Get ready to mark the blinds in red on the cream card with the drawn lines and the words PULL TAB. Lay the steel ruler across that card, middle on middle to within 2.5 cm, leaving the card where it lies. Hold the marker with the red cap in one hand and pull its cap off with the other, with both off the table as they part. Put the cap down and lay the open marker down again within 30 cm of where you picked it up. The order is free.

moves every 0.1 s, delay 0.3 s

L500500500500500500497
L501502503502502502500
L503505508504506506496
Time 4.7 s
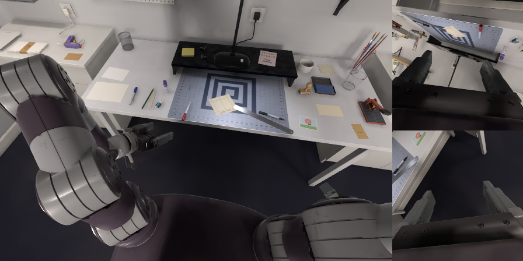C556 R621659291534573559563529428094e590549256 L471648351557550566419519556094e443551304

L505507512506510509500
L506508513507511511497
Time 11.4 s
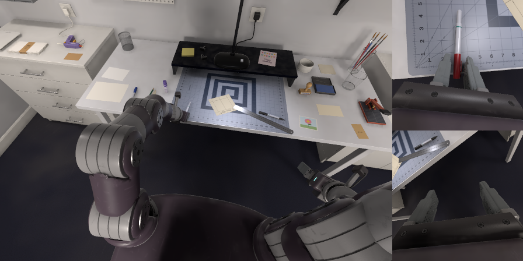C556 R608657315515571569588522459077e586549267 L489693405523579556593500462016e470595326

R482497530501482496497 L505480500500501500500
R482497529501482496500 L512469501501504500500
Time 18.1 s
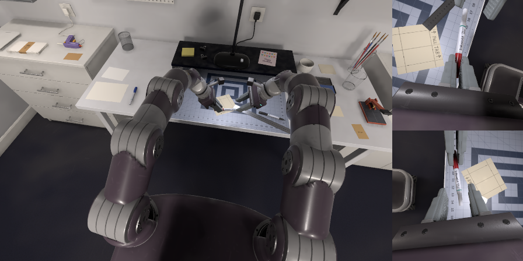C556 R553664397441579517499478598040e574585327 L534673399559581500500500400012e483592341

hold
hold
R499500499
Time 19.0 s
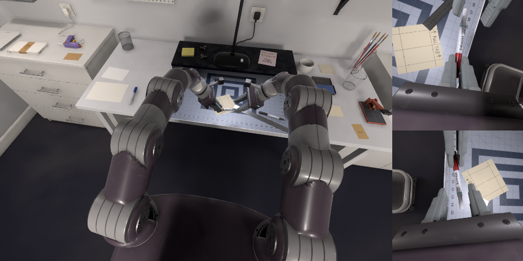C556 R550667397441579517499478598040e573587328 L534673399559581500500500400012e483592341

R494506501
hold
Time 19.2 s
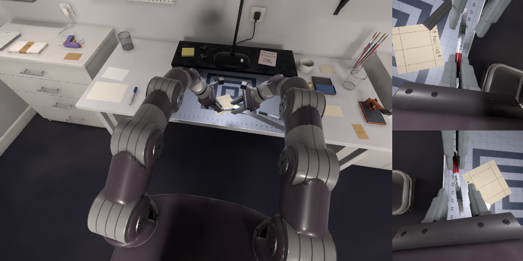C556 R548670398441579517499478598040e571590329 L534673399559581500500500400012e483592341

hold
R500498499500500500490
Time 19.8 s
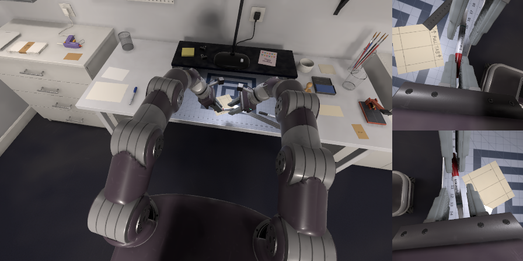C556 R545673399440579517499478598030e570593330 L534673399559581500500500400012e483592341

hold
hold
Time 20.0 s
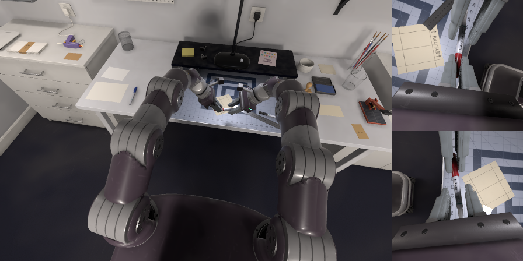C556 R545673399440579517499478598030e570593330 L534673399559581500500500400012e483592341

hold
R500499498 L498499499
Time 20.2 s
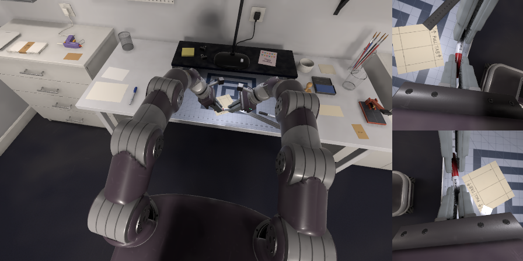C556 R545673399440579517499478598010e570593330 L534673399559581500501500400012e483592341

R503499498 L493499499
R506499498 L485499499
R510499499 L476499500
R510498499 L473497500
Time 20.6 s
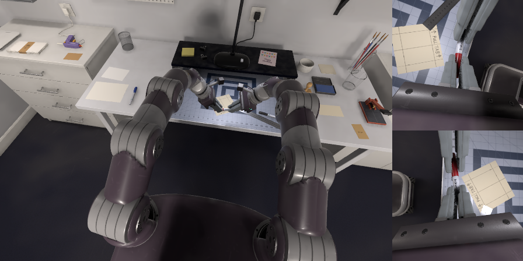C556 R545673399440578517499478598010e570593330 L534673399559581500501500400012e483592341

R508499498 L477498499
R507499499 L482499498
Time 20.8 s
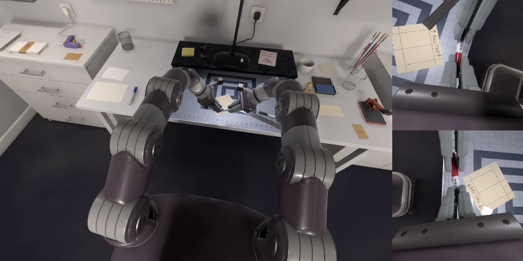C556 R546673399440578517499478598010e570593330 L532674399559581500501500400012e482591341

R504499499 L490499498
hold
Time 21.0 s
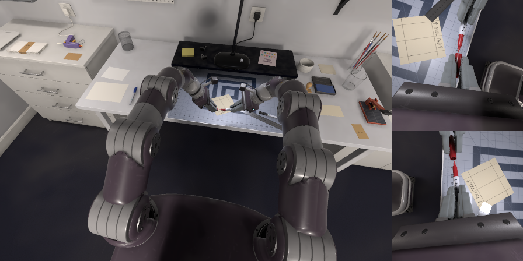C556 R548673399440578517499478598009e572593330 L526673399559581500501500400012e479590341

hold
hold
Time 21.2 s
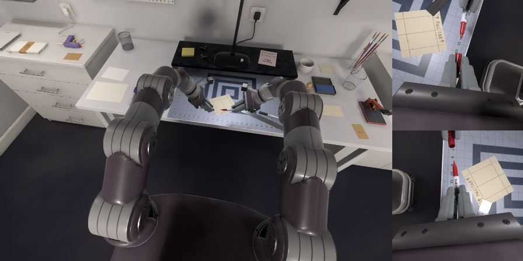C556 R550673399440579517499478598010e573594330 L523673399559581500501500400012e477589341

hold
hold
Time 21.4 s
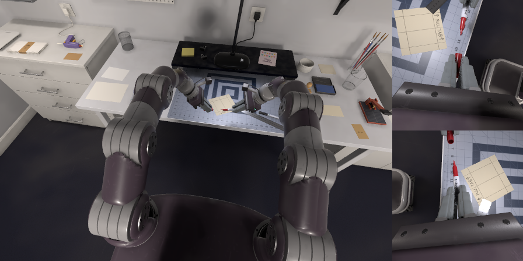C556 R550673399440579517499478598010e573594330 L521673399559581500500500400012e476589341

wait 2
R492501500499503500500 L493502504500497500500
R482504502497506501500 L485504511500493500500
R470507505494510501500 L474507520500488500500
R461509507492513501500 L466509527501485500500
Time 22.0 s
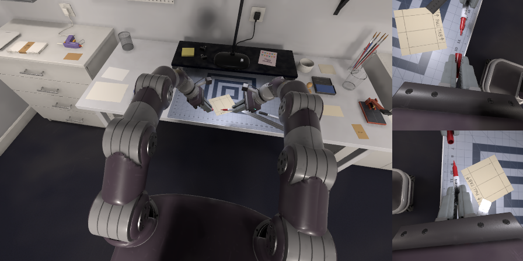C556 R550673399441579517499478598010e573594330 L521673399559581500501500400012e476589341

R456510507491515501500 L461511530501483500500
R457511507491515502500 L461512531501482500500
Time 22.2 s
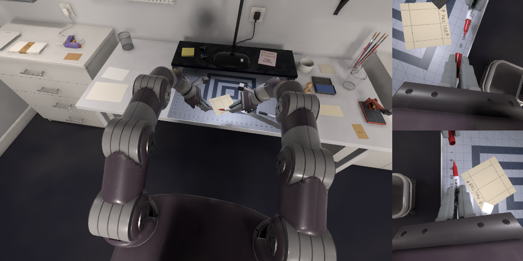C556 R545675400441579518505482598010e570594330 L517675403559581504507499400012e474590342

R463516506493513502500 L466516527501484501500
R471520504495510501500 L474520521501487501500
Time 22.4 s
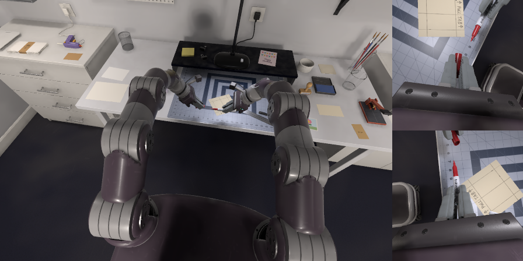C556 R536677401442580518515489598010e566595331 L509677409558581511519500402012e471593343

R483522502497506501500 L485522512501492500500
R493520501499503500500 L494521505
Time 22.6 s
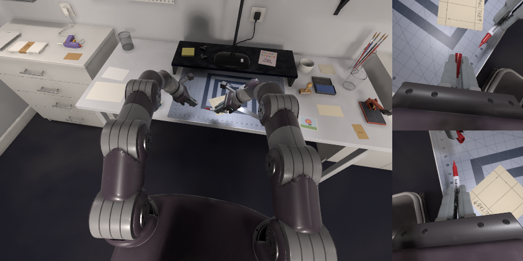C556 R529679402443580519524494597010e560597332 L503679414557581516529499404012e467596345

R499517499500501500500 L499518501
R501514498 L500514499
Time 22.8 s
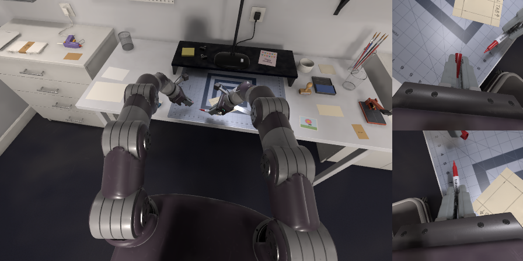C556 R522685404444581520532499595010e556601333 L496685419554581523539500408012e464601346

R501508498 L500507498
R500502498500500500520 L500501499500500500518
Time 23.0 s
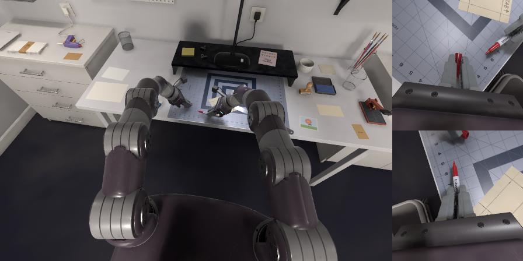C556 R521689404444581520534500594010e555606333 L495690420554581524540500408012e463606347

hold
hold
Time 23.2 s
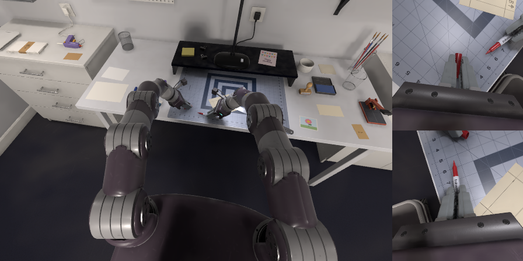C556 R521692404444581520534500594010e555609333 L495693420554581524540500408012e463609347

hold
hold
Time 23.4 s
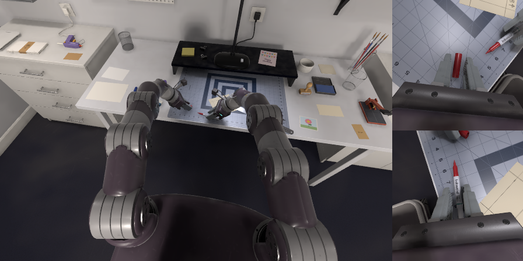C556 R521692404444581520534500594030e555610333 L495693420554581524540500408030e463610347

hold
hold
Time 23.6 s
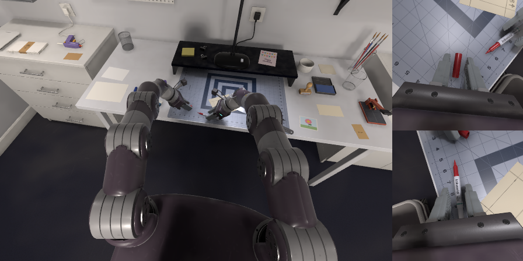C556 R521692404444581520534500594030e555610333 L495693420554581524540500408030e463610347

hold
R501498499 L502499499
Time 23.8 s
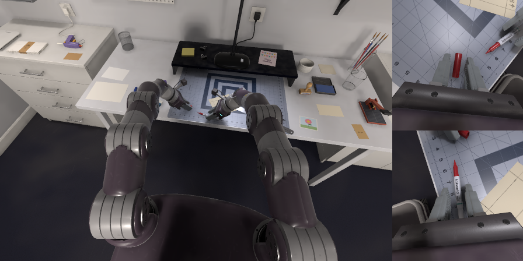C556 R521692404444581520534500594030e555610333 L495693420554581524540500408030e463610347

hold
R501499499
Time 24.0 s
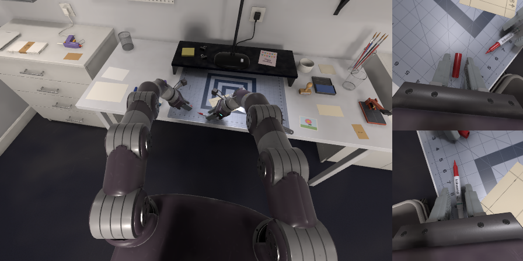C556 R521692404444581520534500594030e555610333 L495693420554581524540500408030e463610347

hold
hold
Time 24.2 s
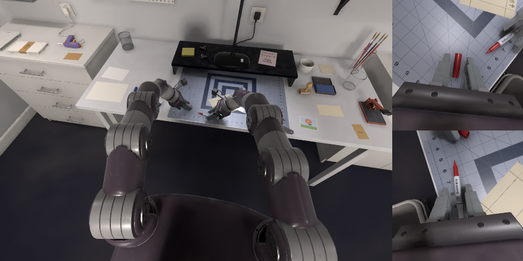C556 R521692404444581520534500594030e555609333 L495693420554581524540500408030e463610347

R501490498 L501490498
R501480498 L501479498
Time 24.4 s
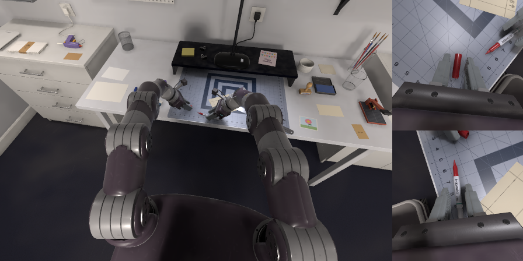C556 R521692404444581520534500594030e555610333 L495693420554581524540500408030e463610347

R505470497500501500500 L506469498500499501500
R512466496500502500496 L514467497500497501503
